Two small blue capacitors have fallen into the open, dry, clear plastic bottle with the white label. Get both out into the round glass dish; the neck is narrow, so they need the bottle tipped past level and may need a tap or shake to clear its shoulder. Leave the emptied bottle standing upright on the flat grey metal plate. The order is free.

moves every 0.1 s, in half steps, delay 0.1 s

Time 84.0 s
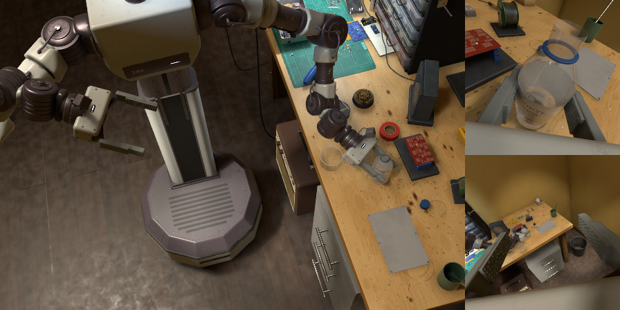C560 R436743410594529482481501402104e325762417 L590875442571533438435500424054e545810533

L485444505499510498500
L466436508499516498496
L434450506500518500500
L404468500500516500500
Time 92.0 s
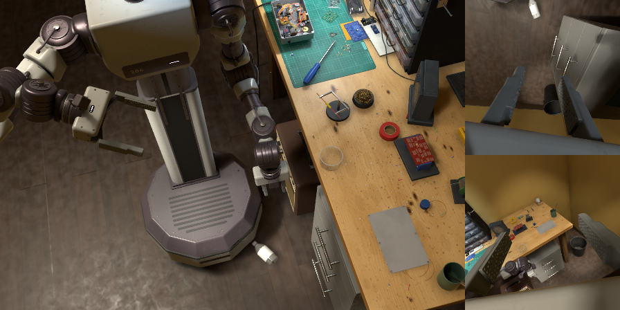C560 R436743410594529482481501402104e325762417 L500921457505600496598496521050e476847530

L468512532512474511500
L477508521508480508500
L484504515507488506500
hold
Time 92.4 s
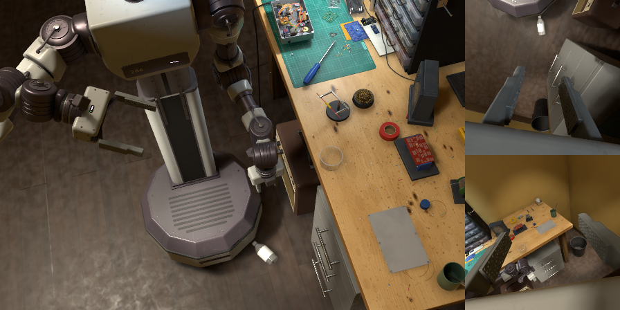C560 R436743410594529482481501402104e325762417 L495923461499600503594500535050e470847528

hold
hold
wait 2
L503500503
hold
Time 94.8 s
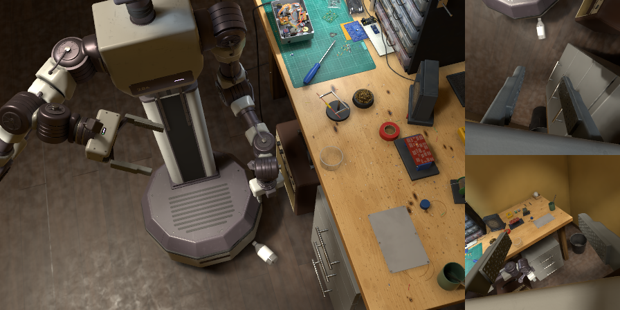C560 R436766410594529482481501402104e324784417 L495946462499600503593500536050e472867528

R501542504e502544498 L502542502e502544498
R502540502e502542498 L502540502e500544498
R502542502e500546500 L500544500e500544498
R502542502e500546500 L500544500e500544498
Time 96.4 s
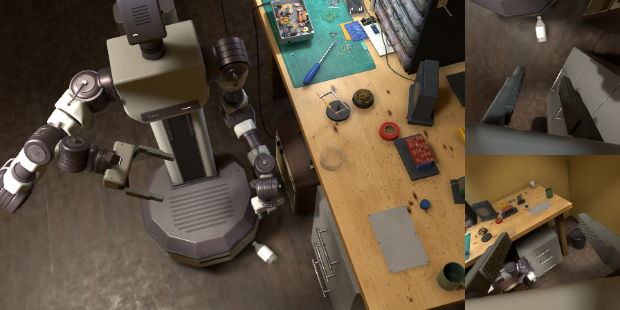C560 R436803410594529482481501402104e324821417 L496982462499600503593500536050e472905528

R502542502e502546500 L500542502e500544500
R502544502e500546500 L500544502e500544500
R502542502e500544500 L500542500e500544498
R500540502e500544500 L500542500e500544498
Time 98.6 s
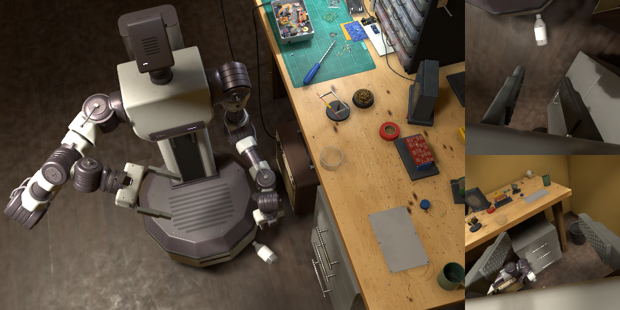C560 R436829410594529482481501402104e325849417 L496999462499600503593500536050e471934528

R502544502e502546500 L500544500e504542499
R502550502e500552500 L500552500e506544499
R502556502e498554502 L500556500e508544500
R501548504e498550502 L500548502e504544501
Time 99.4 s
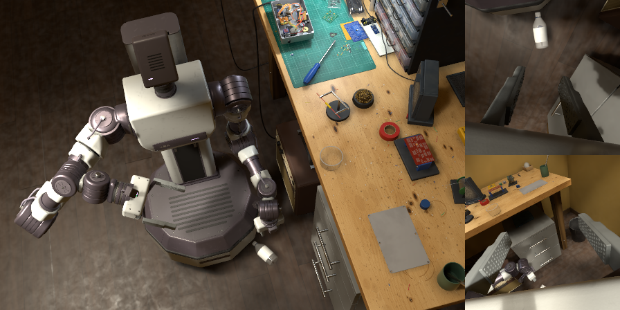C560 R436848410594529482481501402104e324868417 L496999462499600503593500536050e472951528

R502542502e500544500 L500544500e502544500
R502540502e500542500 L500542500e500544500
R500542502e500546500 L500544500e500544500
R500544502e500546500 L500544502e500544500
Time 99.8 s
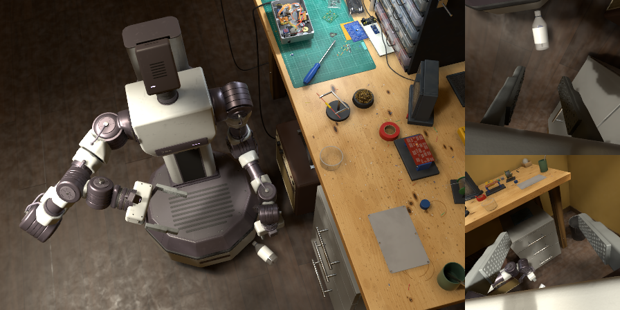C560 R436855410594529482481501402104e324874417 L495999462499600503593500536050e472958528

R502542502e502546498 L502542502e502544500
R502540502e502544498 L500540502e500544500
R502542502e500546500 L500544500e502544500
R500544502e500546500 L500544500e500544500
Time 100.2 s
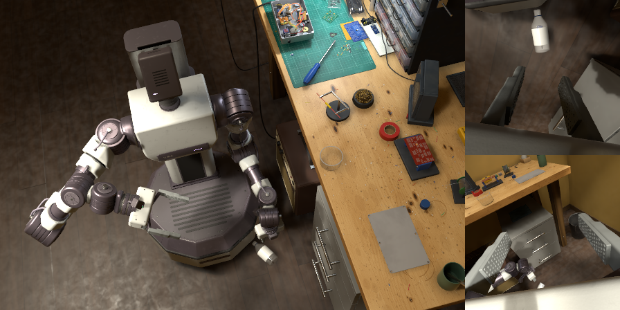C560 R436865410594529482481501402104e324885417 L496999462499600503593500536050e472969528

R500544502e500546500 L500542500e502544500
R502542502e500544500 L500540500e500544500
R502540502e502544498 L500542500e500544500
R502542502e500544500 L500544500e500544500
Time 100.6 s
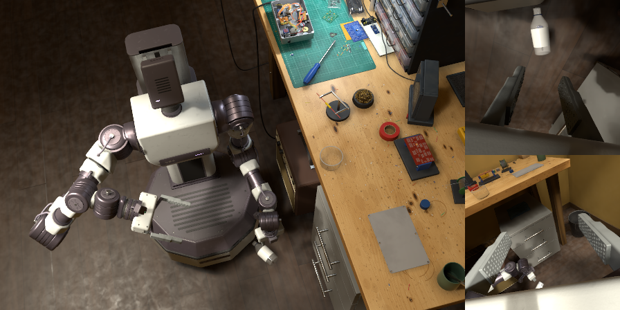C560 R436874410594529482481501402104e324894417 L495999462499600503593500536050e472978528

R500542502e500546500 L500544500e502544500
R500544502e500546500 L502544500e502544500
R502540502e502544498 L502540500e500544500
R502542502e502544498 L500542502e500544500
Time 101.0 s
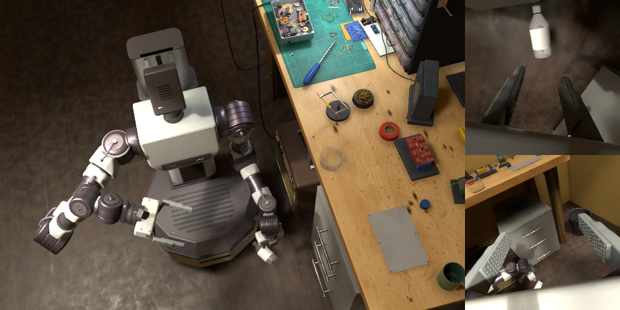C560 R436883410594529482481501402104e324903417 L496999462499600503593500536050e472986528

R502542502e500544500 L500542500e500544500
R500544502e500546500 L500544502e502544500
R500542502e500546500 L500542500e502544500
R502542502e500544500 L500542500e502544500
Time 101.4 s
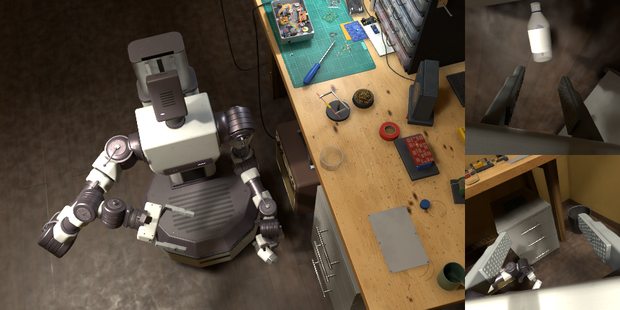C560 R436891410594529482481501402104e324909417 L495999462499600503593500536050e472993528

R502542502e500544500 L500544500e500544500
R502542502e500544500 L500544500e500544500
R500542502e502546498 L500542500e500544500
R500540502e502544498 L500540500e500544500
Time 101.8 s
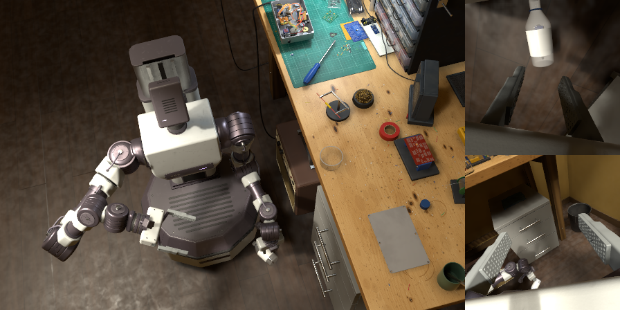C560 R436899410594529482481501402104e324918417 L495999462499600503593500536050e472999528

R500536502e502540498 L500536500e498544502
R502528502e502532498 L500530500e494542501
R502518502e502522498 L500520500e496530501
R502510502e502514498 L500512500e500516500
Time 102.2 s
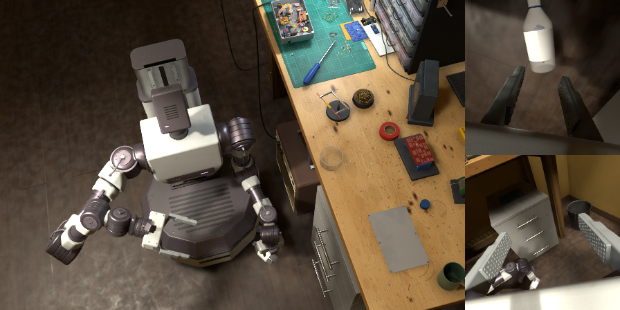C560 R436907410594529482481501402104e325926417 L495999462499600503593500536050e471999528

hold
hold
hold
L502506502505488503532
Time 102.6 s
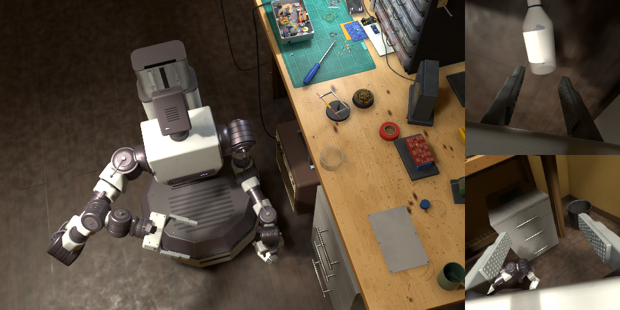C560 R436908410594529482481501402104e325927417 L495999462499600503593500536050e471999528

L499512504511474507500
L497516503512466509500
L495516503514466509500
L497520505515466507500
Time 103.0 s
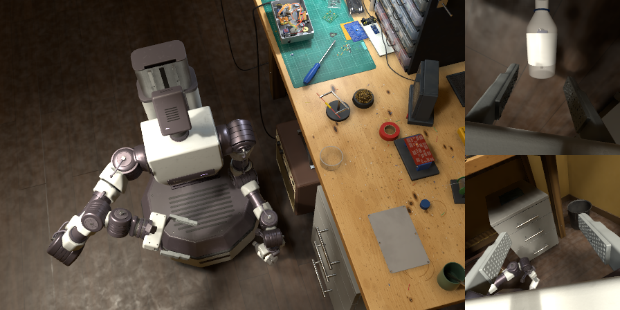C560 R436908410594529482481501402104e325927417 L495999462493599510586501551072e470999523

L495522505513470507500
L494532507509476506500
L492542506507484506500
L492552508503492503500
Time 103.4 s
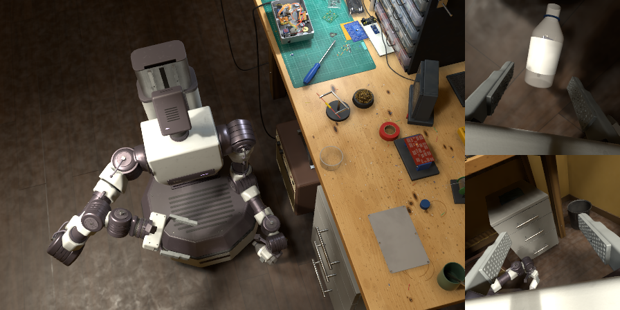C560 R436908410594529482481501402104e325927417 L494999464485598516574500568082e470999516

L494554509
L494552509
L494542507
L495534505
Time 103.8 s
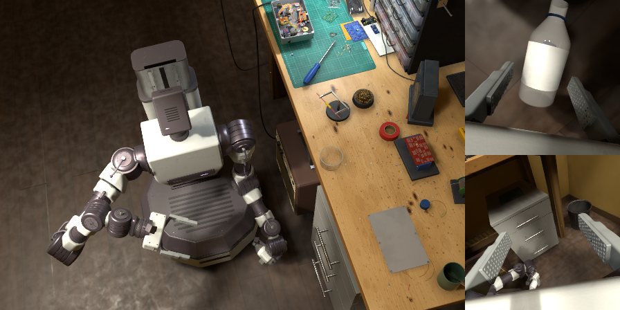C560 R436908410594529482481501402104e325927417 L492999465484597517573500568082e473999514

L495526505
L497514503
hold
hold
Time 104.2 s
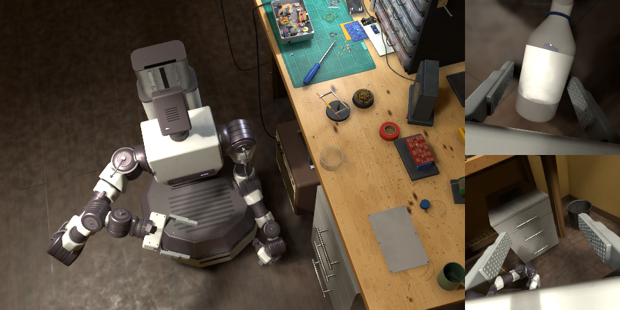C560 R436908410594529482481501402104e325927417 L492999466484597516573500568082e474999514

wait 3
L498500498
hold
L498500498
hold
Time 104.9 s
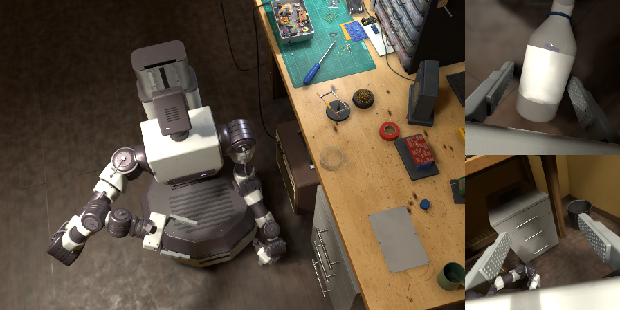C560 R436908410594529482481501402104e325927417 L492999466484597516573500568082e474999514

hold
L500502500500500500468
L500504500
L500504500
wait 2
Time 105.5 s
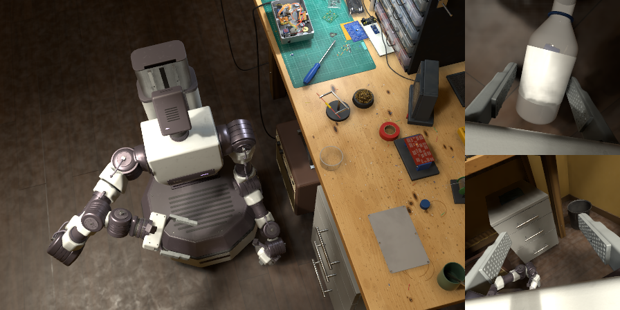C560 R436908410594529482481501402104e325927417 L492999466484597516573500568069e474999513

L500498500
L497490495500502500500
L494482490500506500500
L493482486500518500500
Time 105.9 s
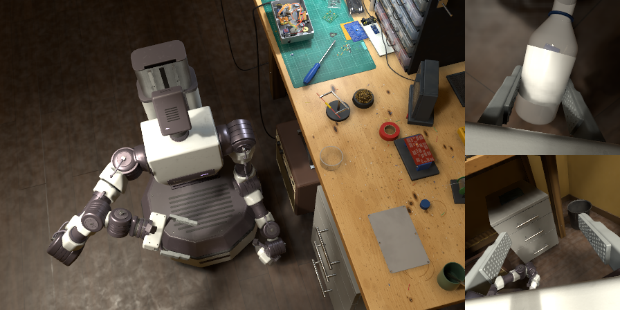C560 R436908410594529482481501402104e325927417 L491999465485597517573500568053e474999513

L491486486500530500500
L494490482500538500500
L494492482500540500500
L495494485500538500500
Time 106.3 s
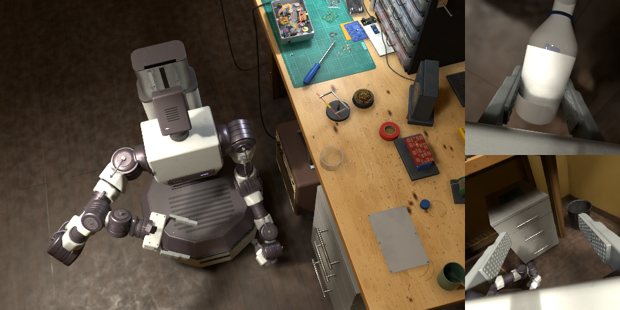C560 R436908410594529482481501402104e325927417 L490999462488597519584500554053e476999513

L493496484500538500500
L495498485500538500500
L493498484500538502500
L495498485500538502500
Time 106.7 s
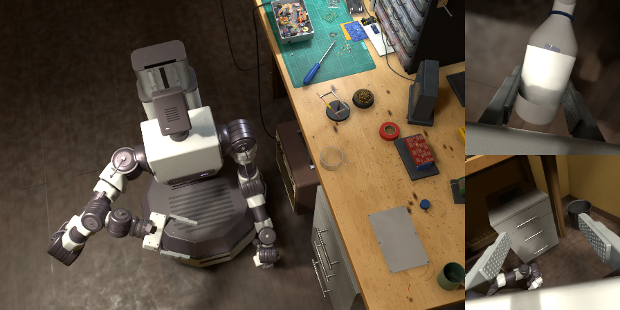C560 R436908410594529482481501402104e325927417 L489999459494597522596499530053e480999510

L495500485500538500500
L493502484500538500500
L494502482500538500500
L495502485500538500500
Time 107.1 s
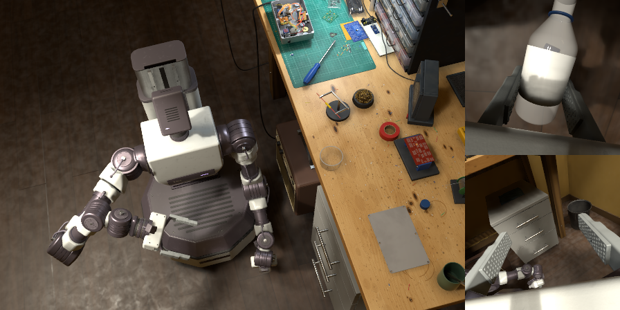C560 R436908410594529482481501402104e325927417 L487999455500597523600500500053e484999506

L494504482500536502500
L492508482500532502500
L492512480500528500500
L495512487498516500500
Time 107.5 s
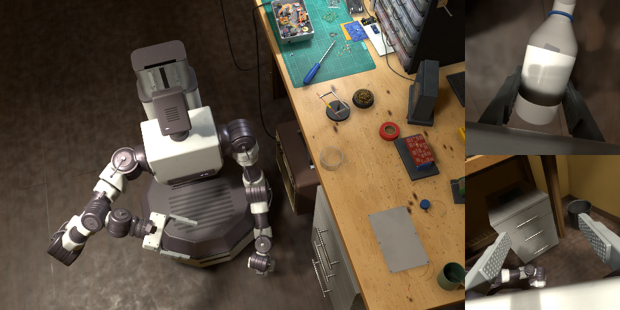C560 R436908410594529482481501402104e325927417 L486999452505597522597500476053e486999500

L498512491
hold
L498502498500500500500
hold
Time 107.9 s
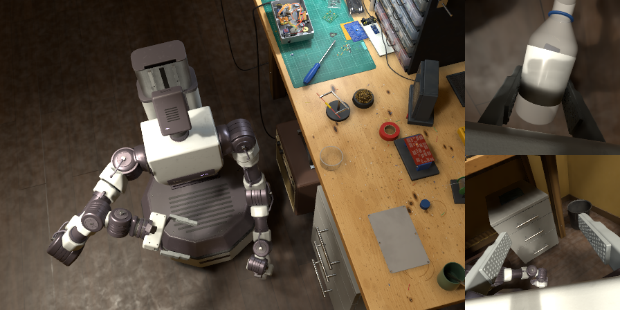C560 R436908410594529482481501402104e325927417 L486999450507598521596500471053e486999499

hold
hold
L500498500500500500521
hold
hold
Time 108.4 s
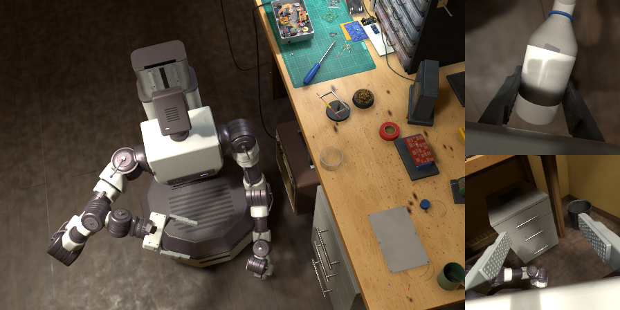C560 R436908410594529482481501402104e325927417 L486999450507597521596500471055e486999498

hold
hold
hold
L500500502493500503500
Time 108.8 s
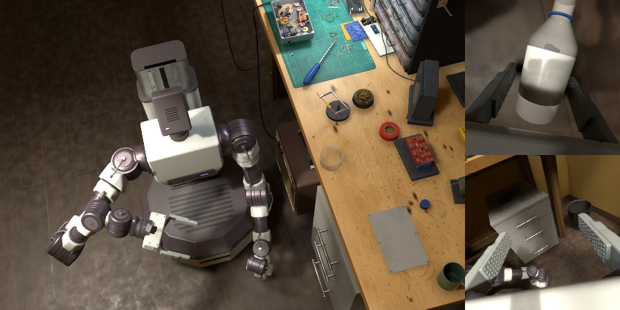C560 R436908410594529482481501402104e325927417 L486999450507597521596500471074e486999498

L500498502480500508500
L501498504467500509500
L501496504463500510500
L501498504462500512500
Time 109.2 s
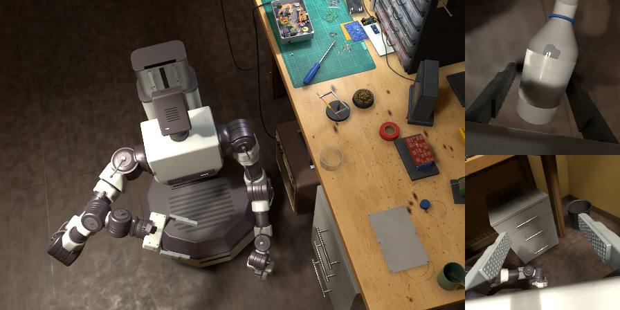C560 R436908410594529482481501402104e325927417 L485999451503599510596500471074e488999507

L502500502462500512500
L501504504464500512500
L501504504465500510500
L501502504471500510500
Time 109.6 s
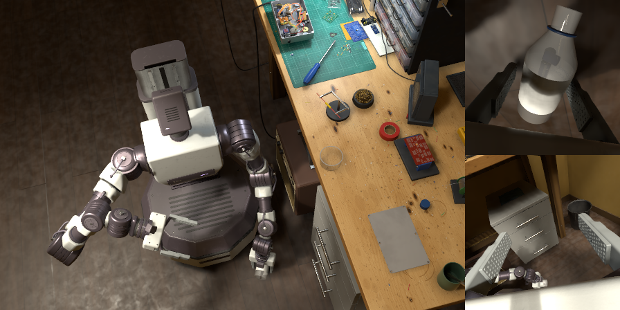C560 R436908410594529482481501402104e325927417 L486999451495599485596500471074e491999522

L502500502483500504500
hold
hold
hold
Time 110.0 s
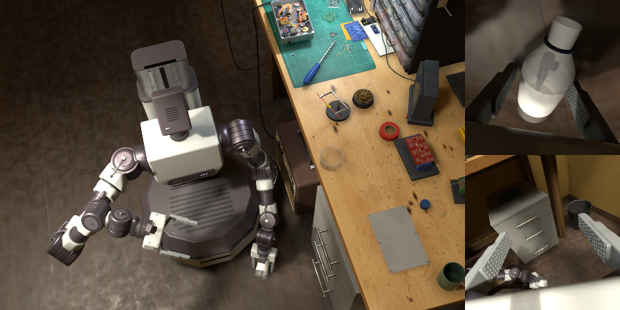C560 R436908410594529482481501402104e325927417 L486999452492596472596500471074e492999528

hold
L500500500500500500476
hold
hold
hold
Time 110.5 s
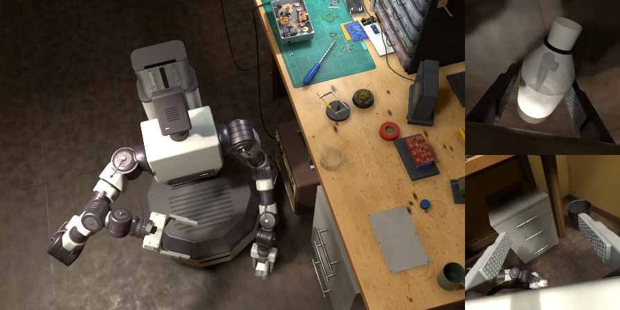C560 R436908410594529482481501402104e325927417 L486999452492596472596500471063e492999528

hold
hold
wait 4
L500496500
L500488500
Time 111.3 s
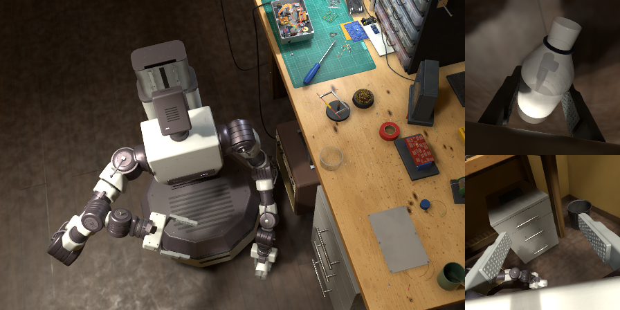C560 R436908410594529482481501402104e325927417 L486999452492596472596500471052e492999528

L500476500
L500464500
L500454500
L500450500
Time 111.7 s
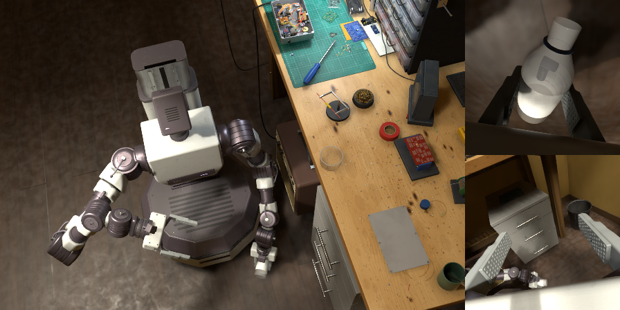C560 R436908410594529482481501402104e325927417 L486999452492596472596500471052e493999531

L500454500
L500472500
L500488500
hold
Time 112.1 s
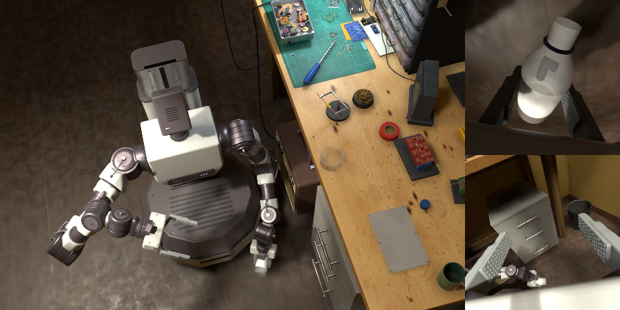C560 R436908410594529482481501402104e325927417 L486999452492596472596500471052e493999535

hold
hold
L500498500
R500492502e500494500 L500492500e507492497
R500484502e500486500 L500484500e507484497
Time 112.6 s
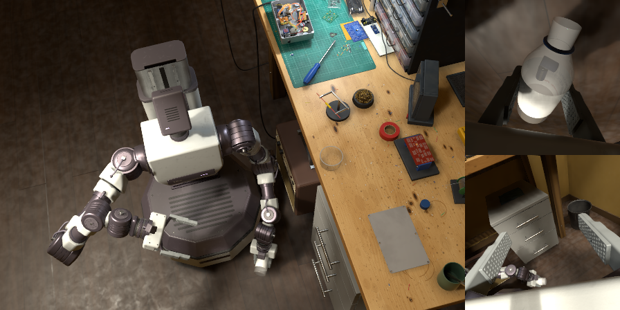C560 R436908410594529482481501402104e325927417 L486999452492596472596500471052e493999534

R500474502e500476500 L500476500e503476497
R500468502e500470500 L500468502e500468498
R500460502e500462500 L500460500e500460498
R502452502e502456498 L500452500e500456498
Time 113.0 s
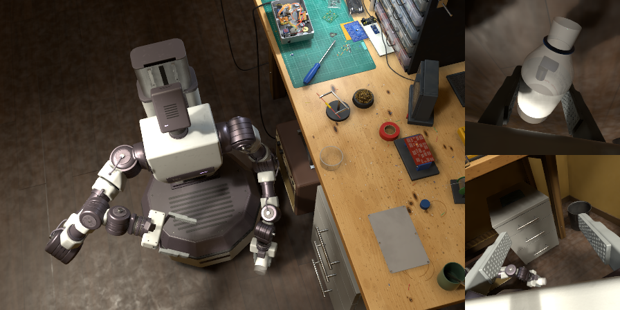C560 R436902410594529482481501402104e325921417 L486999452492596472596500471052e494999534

R502446502e502450498 L500446500e500454500
R502442502e502446498 L500444502e500454502
R500446502e502448498 L500446500e500454502
R500452502e502454498 L500452500e500456498
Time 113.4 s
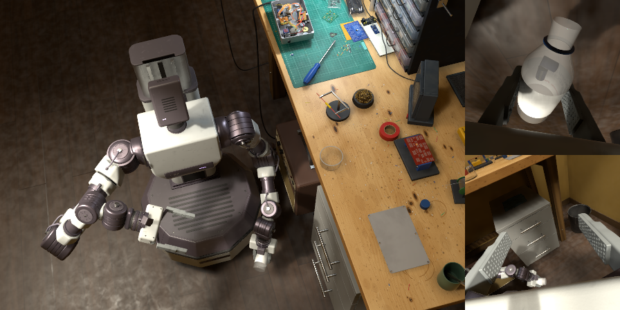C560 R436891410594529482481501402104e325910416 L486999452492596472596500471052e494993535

R500456502e500458500 L500454500e500456498
R500454502e500458500 L500454500e500456498
R500456502e500458500 L500456500e498456498
R502454502e500456500 L500456500e498456498
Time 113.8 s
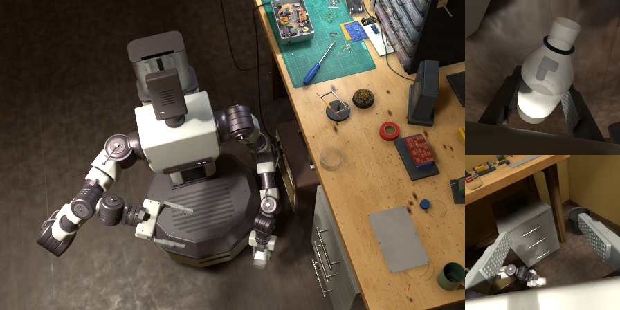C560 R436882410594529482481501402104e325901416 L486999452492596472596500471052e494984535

R502454502e500456500 L500454500e500456498
R500454502e500456500 L500454500e500456498
R500456502e500460500 L500456500e500456498
R500454502e502458498 L500454502e500456498
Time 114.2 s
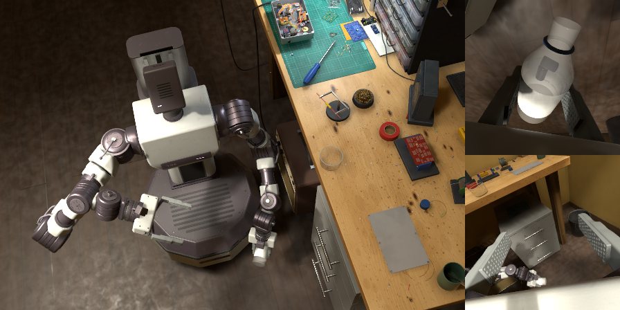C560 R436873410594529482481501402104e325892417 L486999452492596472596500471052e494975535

R502454502e502456498 L500454500e500456498
R502454502e500456500 L500456500e500456498
R500456502e500458500 L500458500e498456498
R500452502e500456500 L500452500e498456498
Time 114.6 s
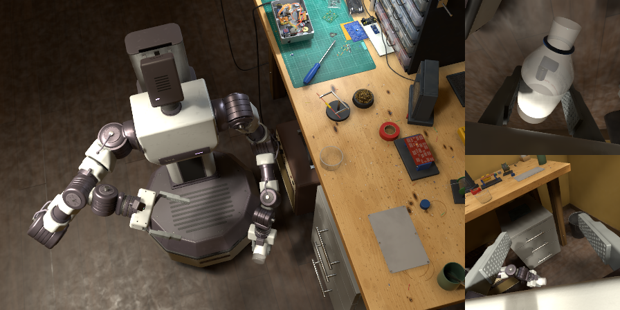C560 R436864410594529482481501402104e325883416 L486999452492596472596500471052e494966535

R500454502e500458500 L500454500e500456498
R502456502e500458500 L500456500e500456498
R500454502e500458500 L500454502e500456498
R500456502e500458500 L500456502e500456498
